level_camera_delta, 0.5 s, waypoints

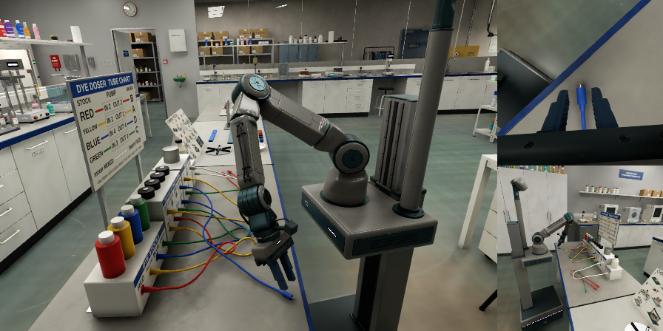R 82 545 599, 35 90 -27, -62 0 -79, 28. Base. Camera 599, -1 35 94, 100 3 0

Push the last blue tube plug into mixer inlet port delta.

R498527500500500500500 B500500500
